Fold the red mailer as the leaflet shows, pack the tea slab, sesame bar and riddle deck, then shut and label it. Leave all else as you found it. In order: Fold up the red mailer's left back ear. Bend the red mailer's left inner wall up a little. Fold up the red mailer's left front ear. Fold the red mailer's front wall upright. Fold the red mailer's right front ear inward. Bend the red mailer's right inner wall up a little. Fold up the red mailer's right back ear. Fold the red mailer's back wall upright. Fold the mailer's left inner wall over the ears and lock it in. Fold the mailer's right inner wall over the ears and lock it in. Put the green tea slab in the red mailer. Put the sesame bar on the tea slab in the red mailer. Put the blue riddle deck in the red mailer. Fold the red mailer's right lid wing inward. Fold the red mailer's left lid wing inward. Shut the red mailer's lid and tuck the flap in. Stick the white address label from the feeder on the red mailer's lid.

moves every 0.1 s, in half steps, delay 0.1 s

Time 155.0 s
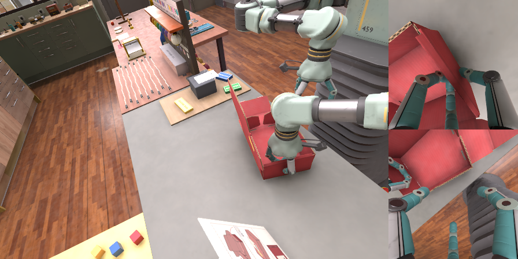C542 R574625397486598489579517558102t500441647i551529647m449529647e540566459 L544651358500600500513500401013t500520644i505490641m495490640e604573326

R510548361t500507500i493496500m507495500
R503538396t500499500i501501500m498501500
R500522438m498501500
Rt500497500
hold
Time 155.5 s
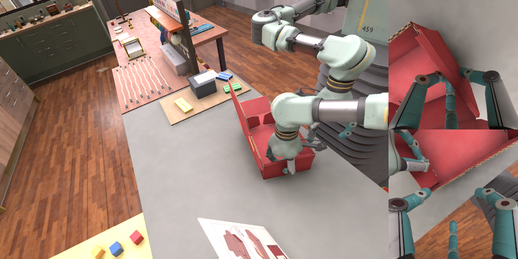C542 R576633372486599491580517558097t500443647i549528647m451528647e550570438 L544651358500600501513501401013t500520644i505490641m495490640e604573326

hold
hold
hold
hold
R497500505
hold
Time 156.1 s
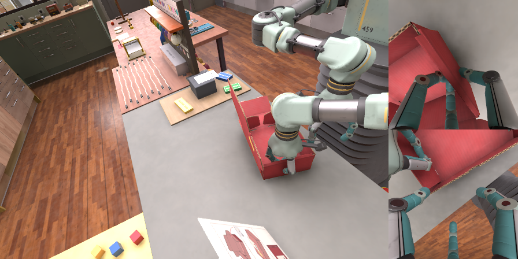C542 R576634371486598490580517558099t500442647i550529647m450529647e550571438 L544651358500600500513501401013t500520644i505490641m495490640e604573326

hold
hold
hold
R495506489 Lt500473484i479520479m521519480
R487516476 Lt500478489i485517486m515516487
R482524465500502500500 Lt500482492i489514490m511514491
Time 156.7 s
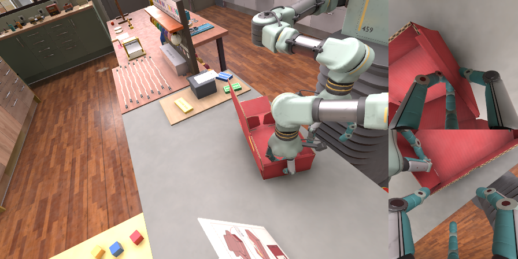C542 R575634371486598490580517558099t500442647i550529647m450529647e549571438 L544651358500600500513500401013t500520644i505490641m495490640e604573326

R482528465 Lt500484493i492512492m508512493
R487530476 Lt500486494i494511494m506511495
R494532491 Lt500487495i496510495m504510496
R497534505 L502510501t500488495i497509496m503509497
R499536511 L502514499m502508497
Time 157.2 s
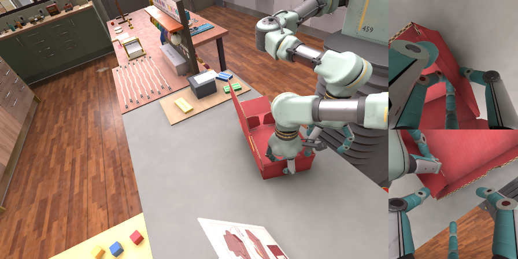C542 R572640365485598489580518557099t500442646i550529647m450529647e552575435 L544651358500600500513500401014t500521645i505490641m494490641e604573326

R499536511 L502516499t500489496i498508497m502508498
hold
Rt500503502 Lt500489496
R493524504t500505502 Lt500485494i493511495m506510495
R492502502 L502514493t500475486i482517484m518517484
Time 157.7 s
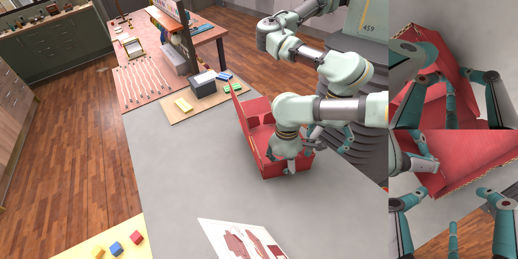C542 R573641366481597486579524557102t500438645i550529647m450529647e551576436 L544651358499600500513500401014t500521645i506490641m494490641e604574327

R489482499t500506503 L503514487t500470482i477520477m523520478
R492478500t500506502 L503512487t500469481i475521475m525520476
R494482502
Lt500473483
R503492503t500498500
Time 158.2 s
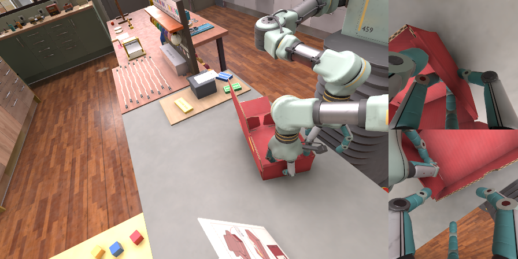C542 R571639365485598489580518557097t500445648i550529647m450529647e551574435 L543651356500600501512501401009t500516643i505490641m495490640e605574326

Rt500497499
R502496501
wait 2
R499504498
R497512497500502500500
R498518499
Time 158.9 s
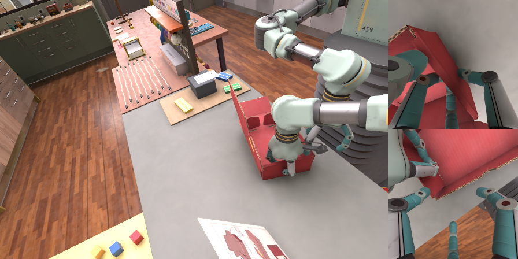C542 R571638366486598490580517557099t500442647i550529647m450529647e551574435 L543651356500600501512501401009t500516643i505490641m495490640e605574326

R499520502
R500524506
R500530508
R498536509
R496542509
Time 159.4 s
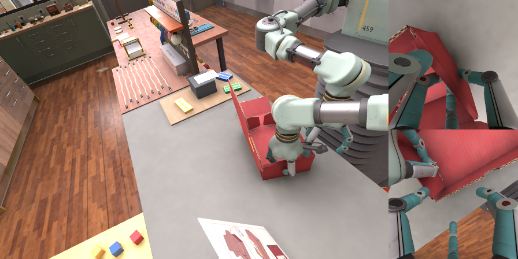C542 R571640365484598488580520556100t500441646i550529647m450529647e552575435 L543651356499600500512500401009t500516643i505491641m495491640e605574326

R494548510
R495552512t500503502
R493558512t500504503
R493562512t500506503
R491560511t500508503
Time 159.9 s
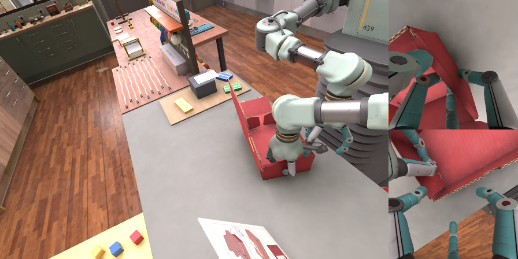C542 R572642366479596483579526556103t500437645i550529647m450529647e551577436 L544651356499600500512500401009t500516643i504491641m494491640e605574326

Rt500510503
Rt500512504
Rt500514504
Rt500515504
Rt500517504
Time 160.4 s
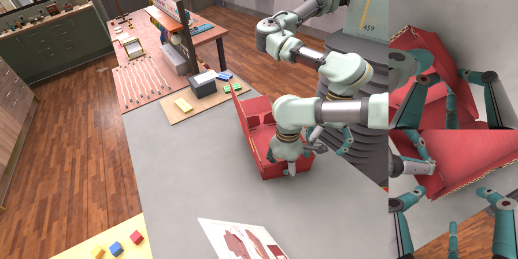C542 R572643366477595480578530555104t500435645i550529647m450529647e551577437 L544651356499600500512500401009t500517643i504491641m494491640e605575326

Rt500518504
Rt500520503
Rt500520503 Lt500475486i478517479m522517480
Rt500521502 Lt500487494i491509492m510509493
Rt500522502 Lt500502501i508499503m493499503
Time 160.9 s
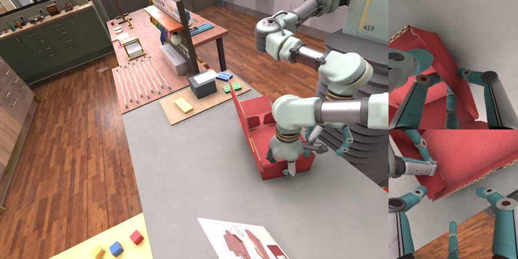C542 R572642366476595480577531555103t500437646i550529647m450529647e551577437 L543651356499600500512500401009t500517643i504491641m494491640e604575326

Rt500522502 Lt500507503i515495506m486495506
Rt500523502 Lt500507503
Lt500506503i512497504m488497505
Rt500524502 Lt500502501i509500502m492500502
Rt500525501 Li507501501m494502501
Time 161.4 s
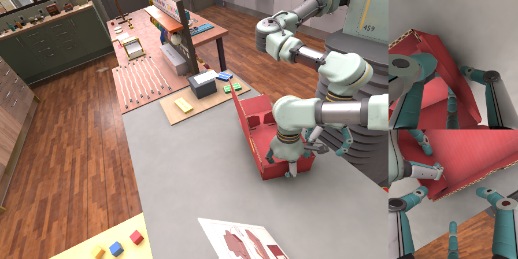C542 R572642365476595480577531555102t500438646i550529647m450529647e551577437 L545652356500600500512500401032t500525647i519486647m480486647e605575326

Rt500525501 Lt500499499i505502500
Rt500526501
L497502497i501501500m499502500
Rt500526501 Li499501500
Rt500526500 Li498501500m501502500
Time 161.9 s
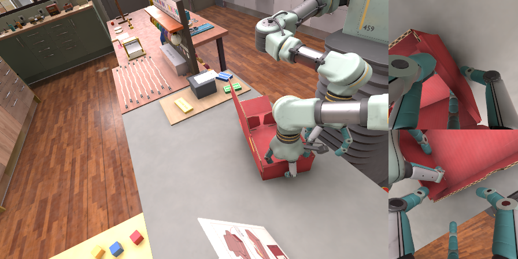C542 R571642365476595480578531555101t500440647i550529647m450529647e551577437 L544652357500600500512500401037t500524646i525488647m476488647e605575326

Rt500526500
Rt500526500 Li497501499m502501499
Li497501499m502501499
L497502497i497501499m502501499
Rt500525500 L495504495m502501499
L494506493
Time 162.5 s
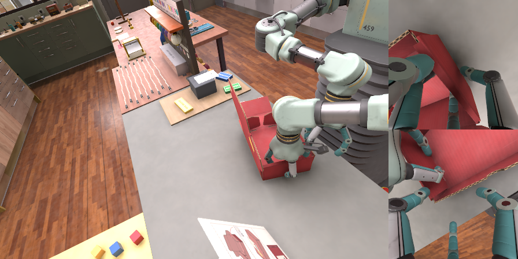C542 R571642365476595480578531555100t500442646i550529647m450529647e551577437 L544653356500600500512500401033t500524646i522488647m478488647e605575326

Li498501499m502501499
Li498501500
Rt500525501 Lm501501500
Rt500524501
hold
Rt500524501 Lt500496500m504503500
Rt500524501 Lm504502500
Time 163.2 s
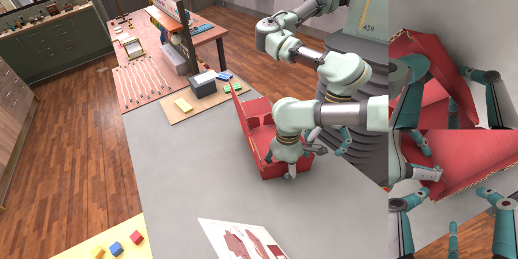C542 R571642365476595480578531555100t500442646i550529647m450529647e551577437 L544653356500600500512500401031t500524646i520488647m480488646e604575326

Lt500496500i501500500m504502500
Rt500523502 Lt500496500m504503500
Lt500496500m504503500
Lt500499500i498501499m502502499
R495558514 Lt500490495i484509493m515509492
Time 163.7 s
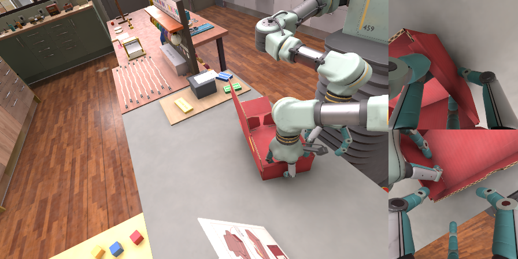C542 R571642365476595480578531555100t500441647i550529647m450529647e551577437 L544653356500600500512500401024t500518647i521489647m484490647e604576326

Rt500524501 Lt500477487i469517480m529518478
Lt500468478i463522468m537522465
Li475516478m525517476
Lt500472482m525517477
Rt500523500 Lt500474484i478515481m523516479
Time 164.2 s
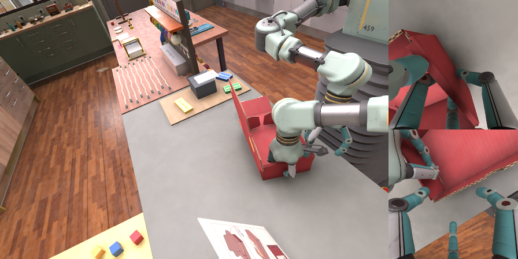C542 R571642365476595480578531555100t500441647i550529647m450529647e551577437 L544653356500600500513500401003t500514644i506495640m496495641e604576326

Lt500476485i479514483m522516481
Lt500477486i480513484m521515482
Lt500478487i481513485m519514483
Li482512486m518513484
Rt500522501 Lt500481489i484511488m516512486
Lt500490495i492505495m508506494
Rt500521501 Lt500500499i499500500m501500500
Lt500500499i499500500m500499500
Lt500499500m501500500
Rt500521501
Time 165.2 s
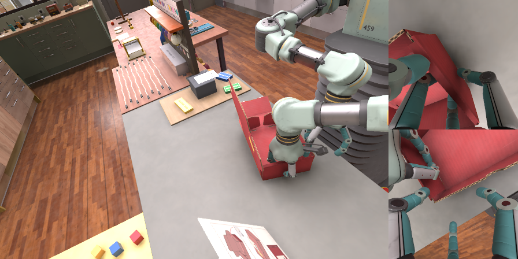C542 R571642365476595480578531555100t500442647i550529647m450529647e551577437 L544653356500600500512500401007t500517645i507494642m494494643e604576326

Lt500497499
hold
Lt500496498
Rt500521501 Lt500499500i506499504m495500503
Lt500495498i501502501m500503500
Lt500491496i495505497m505506496
Li492506495m508507495
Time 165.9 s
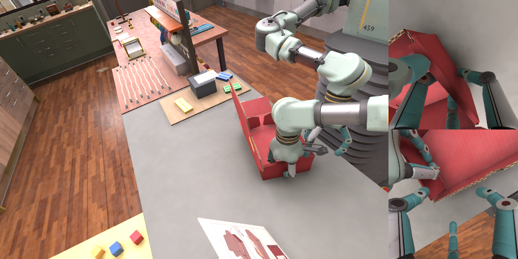C542 R571642365476595480578531555100t500441647i550529647m450529647e551577437 L544653356500600500512500401009t500517646i510493644m493493644e604575326

Lt500493497i495503497m505504497
Lt500495498i498501499m502502499
Lt500496499i499500500m501501500
Rt500520501 L498500499t500497499i500500501m500501500
Lt500498500i501500501m499500501
Lt500499500i503500501m499500501
Lt500499500i504500501m498500501
Lt500500499i504500501
Li503499501m497500501
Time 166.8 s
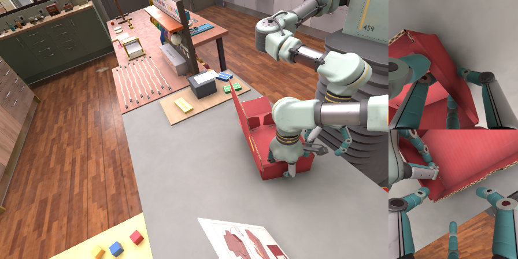C542 R571642365476595480578531555100t500441647i550529647m450529647e551577437 L544653356500600500512500401010t500517647i510493645m493493645e604575326

Lt500496498i496502498m502502498
R495558514 Lt500491497i492505496m506506496
L497504497t500485494i485509491m513510491
R497556511 L498504499t500482491i484510489m516512488
L498506501t500485492i487509491m513510490
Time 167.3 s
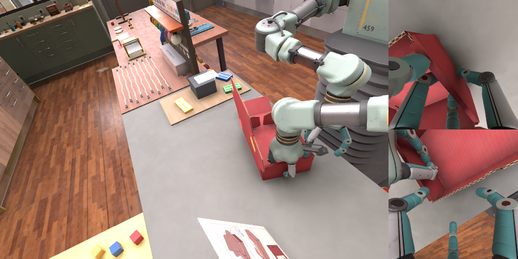C542 R571643366477595481578530555100t500441647i550529647m450529647e551577437 L544653356500600500512500401006t500515646i507494643m494495644e604575326

R497558513 L498508501t500487494i490507494m511509493
L498510501t500489495i493506496m508507495
Lt500490496i495505497m506506496
Lt500492496i496504497m505505496
Rt500522501 Lt500493497i498503499m503505498
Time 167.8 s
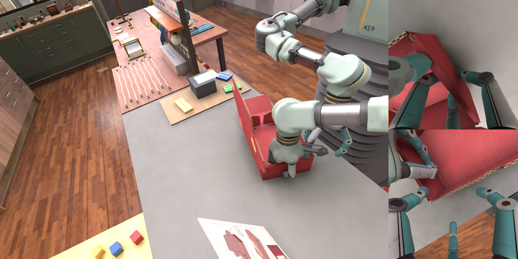C542 R571643365477595480578530555101t500439647i550529647m450529647e551578437 L544653355499600500513500401005t500515646i507495643m495495644e604576326

Rt500523501 Lt500494498i500502500m501504499
L498508501t500494498m501503499
Li500502500m501503499
Rt500524501 Lt500495498i501501500m500502500
R495548514 Lt500496499i503500501m498501501
R494524510 Lt500497499i503500501m497501501
R496496507t500525501 Li503500501m497501501
R500468506521502480500 Lt500498499m497501501
R507446517t500511500m501500500 Li502500501m497501501
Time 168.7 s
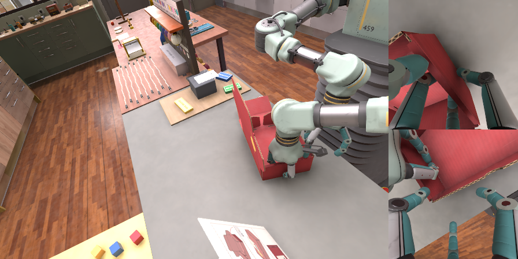C542 R571642365478596482579528555099t500443648i550529647m450529647e551577437 L543654356500600500512500401009t500516646i510494645m493494645e604576327

R520430552513506486500t500505499i499499500 Li500501500m498501500
R522422589506516490500t500493499i498498500m502499500 Lt500495498i495504497m504505497
R514438619499542488500t500491499 Lt500486493i483511489m516512489
R496458623496568486500i497498499m503498500e453508594 Lt500476485i472516477m527517477
R481476615494588485500 Lt500471480i471518473m529519471
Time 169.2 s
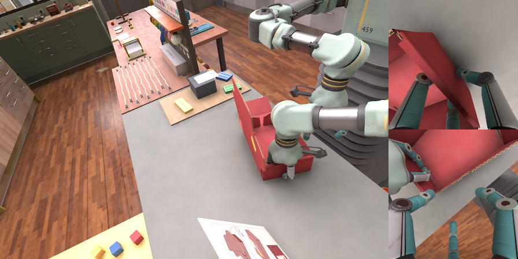C542 R573631376485598490585518550092t500450647i548528647m451528647e547568443 L543655355500600501512501401006t500515646i508494644m494494644e605576326

R474486602496596485500t500500499i498499500m503498500 Lt500472481i474517476m527518473
R472490595496598485500t500506500i495497500m506497500 Lt500472482i473517475
R473492592496598486500t500502500i498499500m502499500 Lt500471481i472518473m528519471
R476492594497598488500t500508500i489494499m510494499 Lt500471480i471519472m529520470
R476492594497598488500t500501500i498499500m501499500
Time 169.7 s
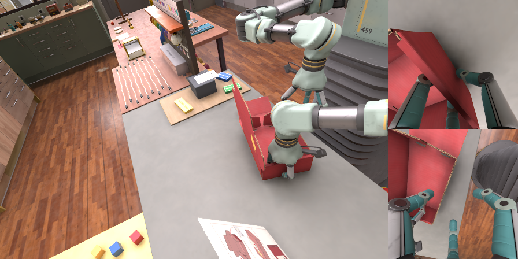C542 R568627395490599493599509496085t500450647i544525647m456525647e539574461 L543655355500600501512501401003t500514645i506494643m496494643e605576326

R474492594497598488500t500499500i501501500 Lm529520471
R472492595499598490500t500498500i503502500m498501500 Lt500471481i472518473
R472494595501600489500i501501500
R470494595501600489500t500501500i499499500m501500500
R464498603497598490500t500506499i492495499m507496499 Lt500472481
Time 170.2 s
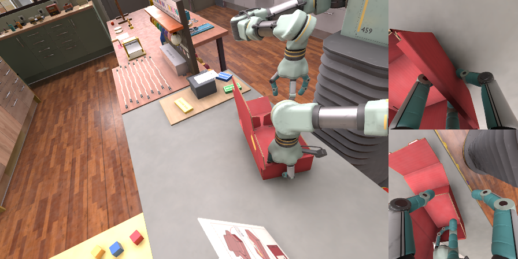C542 R562626416495600497570501429081t500451647i542524646m459524646e537580480 L543655355500600501512501401003t500513645i506494643m496494643e605576326

R454500612493592489500t500503500i497498500m502499500
R440510622485574490500t500510499i488493498m512493498 Li472518474m528519472
R426518624476552488500t500500501i500500501m500500501
R414528625466528490500t500500501
R410536620461512492500t500499500i504502501m497502501
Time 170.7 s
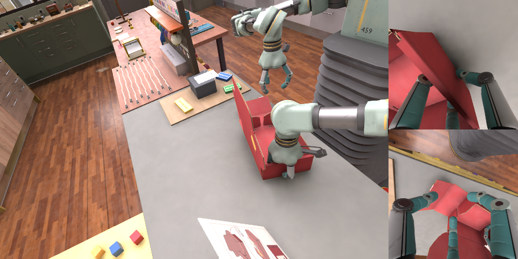C542 R552627437501600491518491402063t500459646i533519645m467519646e541588509 L543655355500600501512501401003t500513645i506494643m496494643e605576326

R413556607462504496500
R424578585468502498500i498499500m502499500
R442608553t500505500i493496499m507496499
R463620525490500501500t500501500i499500500m501499500
R483592505
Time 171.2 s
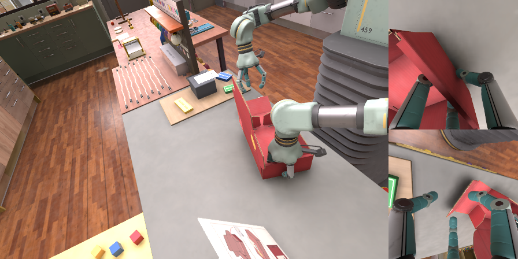C542 R535639457504595468512467406065t500459646i535520646m465520647e558596540 L543655356500600500512500401003t500513645i506494643m496494643e605576326

R494552500
Rm498501500
hold
hold
R504496499
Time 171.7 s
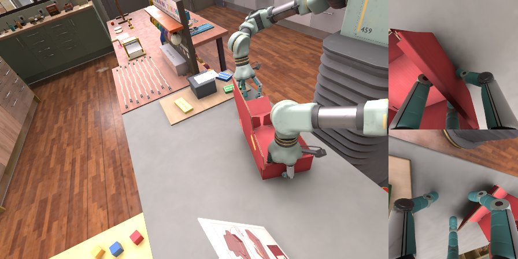C542 R532652458504594466512466407066t500459646i535521647m465520647e561601541 L543655356500600500512500401003t500513645i506494643m496494643e605576326

hold
hold
R505496496 L506496500
R505496495 L509494502
hold
R503496497
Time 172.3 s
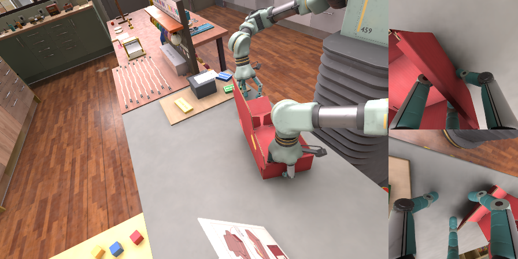C542 R532651457504594466512466407066t500459646i535521647m464520647e561601541 L544654356500600500512500401003t500513645i506494643m496494643e605576326

hold
hold
R509498479498500501500 L502502499
R513500457496502499500 L502506499
R517500440491502498500
R513498434487500499500 L504504499
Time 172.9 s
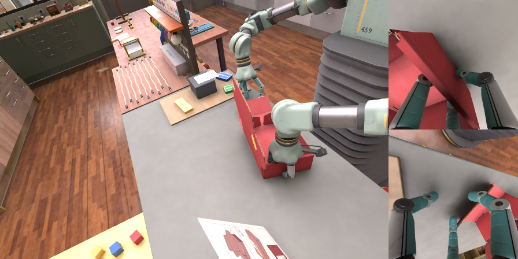C542 R533651454504594465511465407066t500459646i536520647m464520647e560602539 L544655356500600500513500401003t500514645i506495643m496495643e605576326

R512496437477500498500
R511500443465498495500m500504500
R506490461453500494500m500502500
R505486474445500494500 Lm528519472
R505486480440500493500e560548529
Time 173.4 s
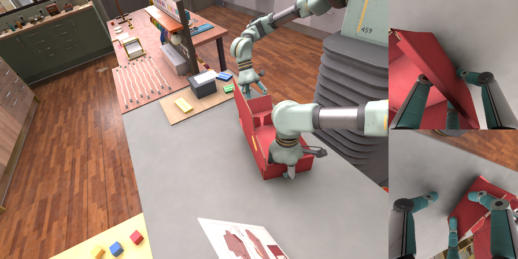C542 R535650442507584446510446417066t500459646i535520647m465520646e561609536 L544655356500600500513500401003t500514645i506495643m496495643e605577326

R505486480440500493500e560552521
R504488478440500493500m500502501
R505490474440500493500
R506490469440502493500
R505488465442502493500m499503500
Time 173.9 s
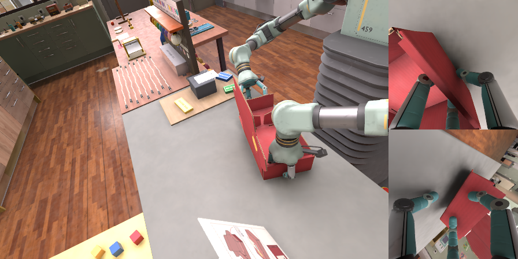C542 R536647437511555417507416446065t500459646i536520647m465519647e573618541 L544655356500600500513500401003t500514645i506495643m496495643e605576326

R507482457453502496500
R507476450468500498500m499504500
R509468442488500501500
R509464440502500501500m499502501
R510464439513500503500m499500500
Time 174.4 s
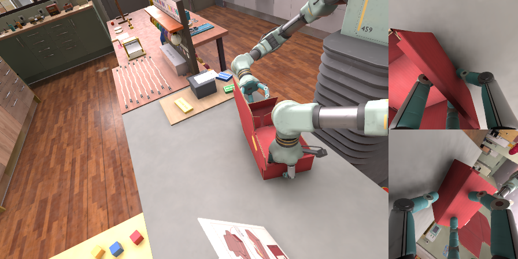C542 R537643428511532406504405468067t500459646i536521646m465523647e579629536 L544655356500600500512500401003t500514645i506495643m496495643e605576326

R510466439519500503500m500498500
R512472437528500503500
R511478435534500503500t500499501i501500501m499499500
R510486439543500505500t500499500
R508494444547500506500t500499500i501500500
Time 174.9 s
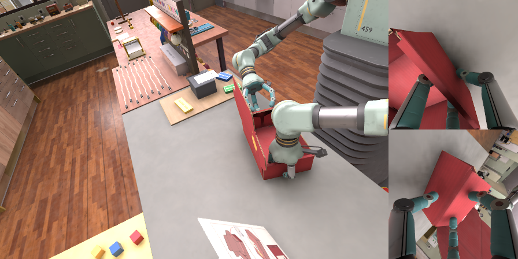C542 R538638416511547412506412454068t500458647i536521647m464521647e568626528 L544655356500600500512500401003t500514645i506495643m496495643e605576326

R506500455552500507500
R505506464553500506500t500501500i499499500m501499500
R505510474555500506500i499499500
R502514479555500506500t500504500i497498500m503498500
R502516485552500507500t500508499i490494498m510494498
